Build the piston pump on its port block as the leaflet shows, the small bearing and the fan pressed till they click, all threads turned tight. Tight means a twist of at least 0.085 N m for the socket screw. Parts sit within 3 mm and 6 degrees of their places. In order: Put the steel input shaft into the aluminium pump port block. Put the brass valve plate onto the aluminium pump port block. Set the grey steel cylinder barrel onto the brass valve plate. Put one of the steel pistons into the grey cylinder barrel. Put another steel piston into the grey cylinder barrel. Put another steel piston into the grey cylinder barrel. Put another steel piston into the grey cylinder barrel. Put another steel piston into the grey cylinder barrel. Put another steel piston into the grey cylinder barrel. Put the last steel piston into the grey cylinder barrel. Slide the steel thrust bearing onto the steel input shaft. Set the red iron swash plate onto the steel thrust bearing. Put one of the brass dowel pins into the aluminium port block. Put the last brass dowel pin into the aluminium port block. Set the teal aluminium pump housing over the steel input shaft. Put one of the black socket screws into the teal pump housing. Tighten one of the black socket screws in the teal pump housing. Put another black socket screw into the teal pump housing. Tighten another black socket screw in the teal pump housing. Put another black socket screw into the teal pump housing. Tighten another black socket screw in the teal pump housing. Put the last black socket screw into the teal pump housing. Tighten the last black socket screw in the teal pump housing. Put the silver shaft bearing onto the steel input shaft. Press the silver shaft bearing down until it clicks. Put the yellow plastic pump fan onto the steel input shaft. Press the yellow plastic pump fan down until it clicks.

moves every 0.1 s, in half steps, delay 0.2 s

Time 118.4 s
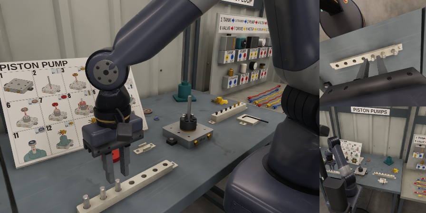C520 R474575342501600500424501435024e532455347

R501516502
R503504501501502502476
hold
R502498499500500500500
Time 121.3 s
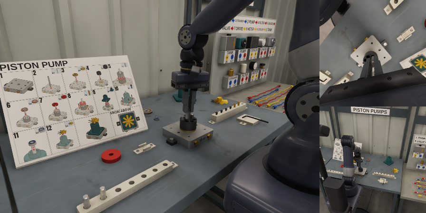C520 R520562409500600499404500473010e564444366

hold
R503510501
R503520501
R501522502
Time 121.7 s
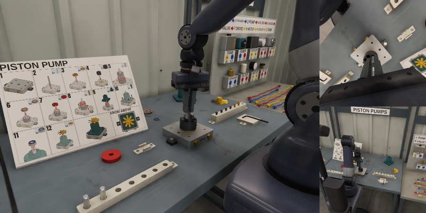C520 R520562409500600500404500473010e564444366

R500518500
R502510499
R502506499
hold
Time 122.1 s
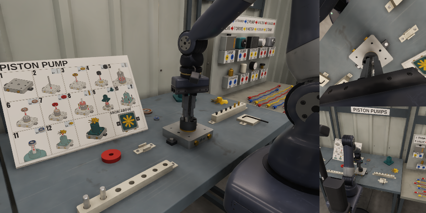C520 R520566409500600500404500473010e561445369

hold
R502516499
R502526499
R502528499
R502526499
R502524499
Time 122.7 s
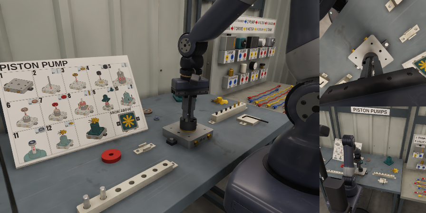C520 R520568409500600500404500473010e560445370

R502520499
hold
hold
R502506499
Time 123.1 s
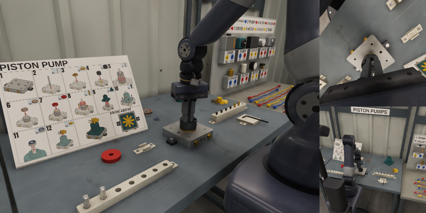C520 R520571409500600500404500473010e558446371

R502500499499500498510
R502500499499500498506
hold
R502498499
R502494499
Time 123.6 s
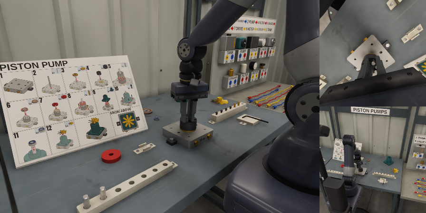C520 R520571409501600500404500473018e558446371

R502476499
R499456498500500500508
R492446488500496500500
R482448473500492500500
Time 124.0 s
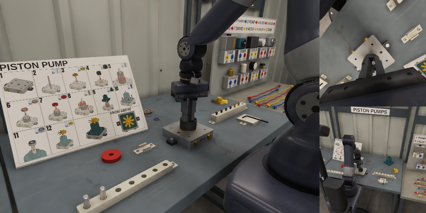C520 R520567409501600500404500473016e561445368

R468468453500486500500
R453488436500480500500
R441500420498476501500
R435500409498472501500
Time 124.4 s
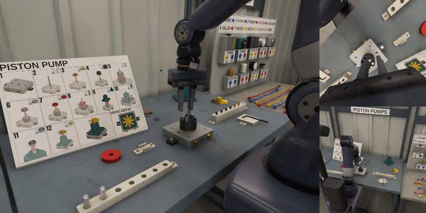C520 R514559401501600500406501465024e564443362

R433500406498470501500
R431500405498470501500
R430502403498470501500
R430502403498470501500
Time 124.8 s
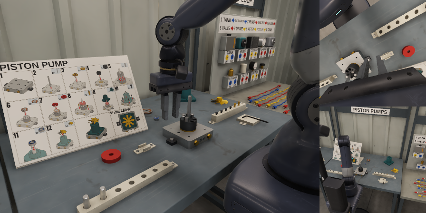C520 R500559381501600500416501446024e558444358

R431500405498470501500
R431500405498470501500
R431500405498470501500
R433500406498472501500
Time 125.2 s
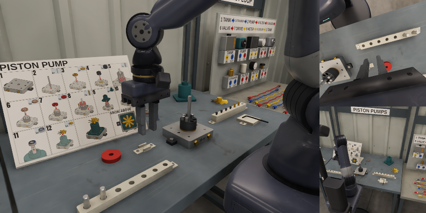C520 R487559363501600500428501431024e551446354

R442502419498474501500
R452510434498478501500
R466532454499486503500
R482552473499492503500
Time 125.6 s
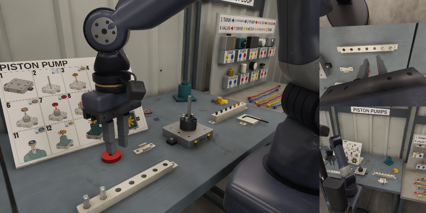C520 R472559343501600500444501417024e540450348

R493560490
R499558498
R501548502500500500500
R503536501
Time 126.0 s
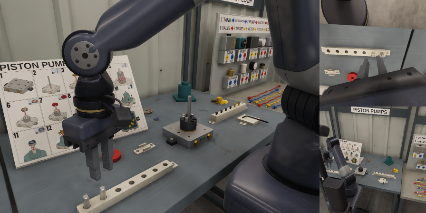C520 R467571336501600500451500413024e530456344

R503528501
R503524501
R503516501
R501504502500500500476
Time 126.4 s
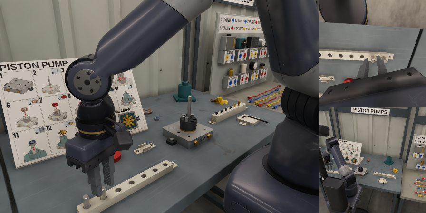C520 R467579336501600500451500413024e526459344

hold
hold
hold
hold
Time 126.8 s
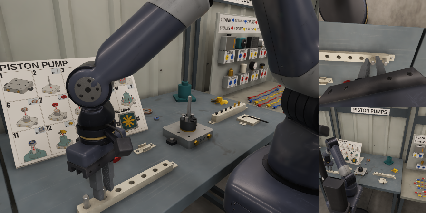C520 R467580336501600500451501413012e525460344

hold
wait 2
R503474501
R503450501
R506436504
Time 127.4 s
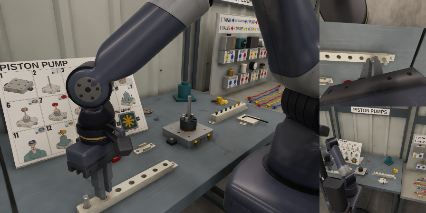C520 R467580336501600500451501413010e525460344

R513436509
R531452527
R552474548
R572488565
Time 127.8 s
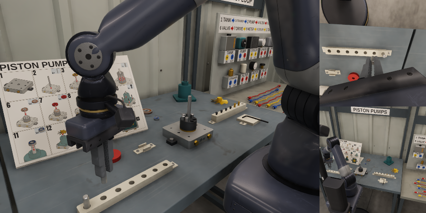C520 R470566339501600500451500413010e535453346

R587492577
R594496583
R595496585
R594496583
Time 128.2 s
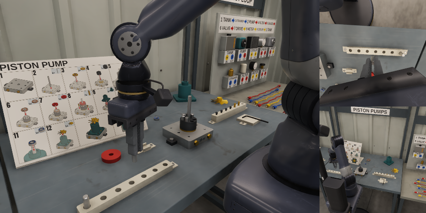C520 R488564355500600499451500413010e550446352

R595496585
R593496590
R585496596
R573498602
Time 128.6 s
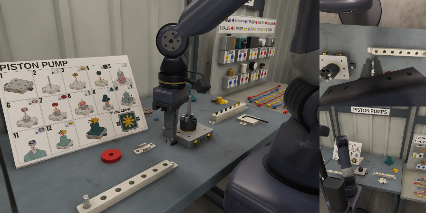C520 R508563373500600499451499413010e564443356

R561498610
R547496613
R533496608
R522498585
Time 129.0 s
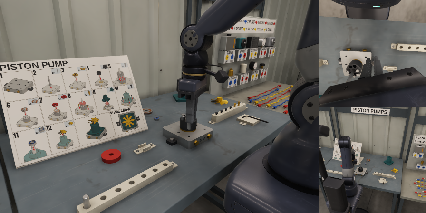C520 R522562396500600499451499413010e568442360

R511500559
R504500531
hold
R501498502
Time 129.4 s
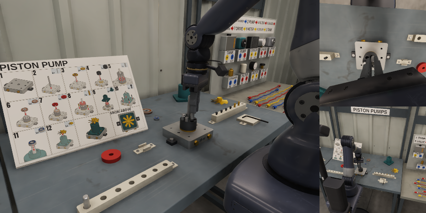C520 R525562409500600499451499413010e566443365

hold
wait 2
R500510500
R502520499
R502522499
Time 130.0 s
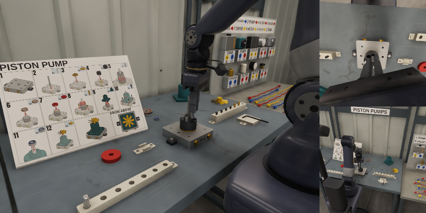C520 R525562410500600500451500413010e565444366

R500518500
R500510500
hold
R503506501
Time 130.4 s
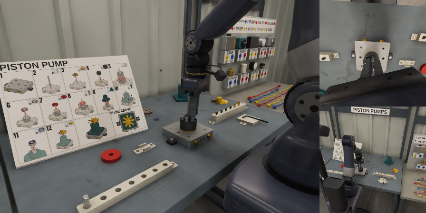C520 R525566410500600500451500413010e563444368

hold
R502508499
R502516499500500500500
R502526499
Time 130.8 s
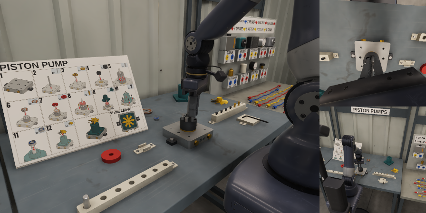C520 R525566410500600500451500413010e563444368

R502528499
R500526500
R500522500
R502520499
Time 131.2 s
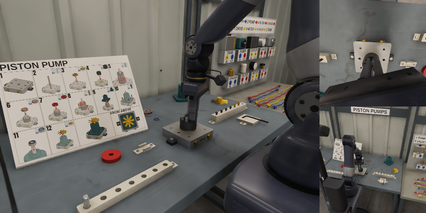C520 R525570410500600500451500413010e561445370

R502516499
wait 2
R502508499
R502502499500500500510
R502500499500500500506
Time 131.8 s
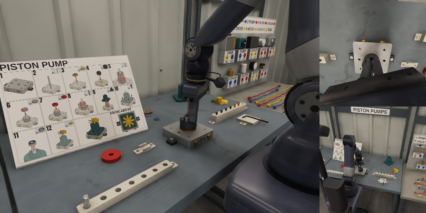C520 R525571410500600500451500413010e561445371

hold
R500498500
R500494500
R500476500
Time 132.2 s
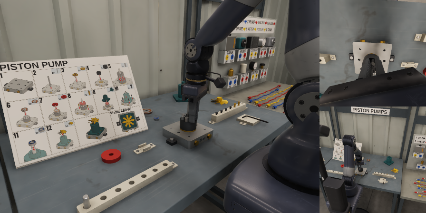C520 R525571410500600500451500413016e561445371

R501456497500500500508
R498446483
R493450468498498501500
R486468444498494501500
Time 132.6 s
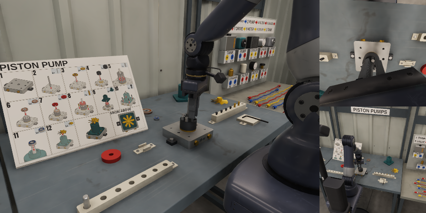C520 R525564409500600500451500413022e566443365

R479488421500492500500
R467498402500492500500
R456500397500490500500
R444502396497490499500
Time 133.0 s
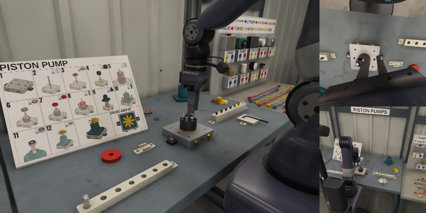C520 R521559398500600500454500411024e570442358

R433500401497490499500
R422500409498488501500
R416502416498488501500
R411502419498490501500
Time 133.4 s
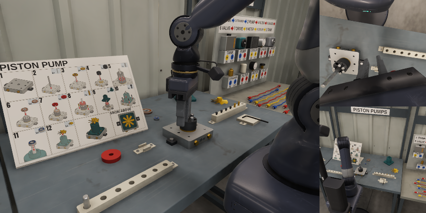C520 R510559375501600500461500408024e568442355

R409500420498490501500
R410500422498490501500
R410500422498488501500
R410500422498488501500
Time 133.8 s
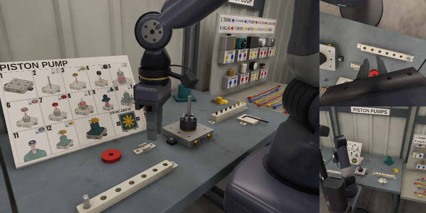C520 R488559355501600500470501405024e551446351

R414502424499490503500
R422504432499492503500
R437508444498492501500
R456528461498494501500
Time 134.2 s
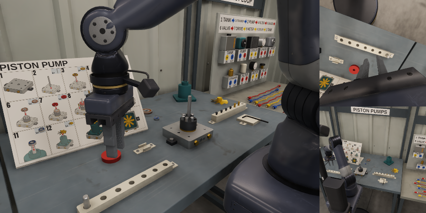C520 R471559340501600500477500403024e540451347

R473550477
R488560490
R496560497
R503550501
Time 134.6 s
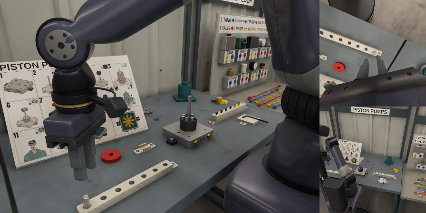C520 R460567331501600500481500402024e527459342

R504536503
R503530501
R501526502
R501516502500498500500
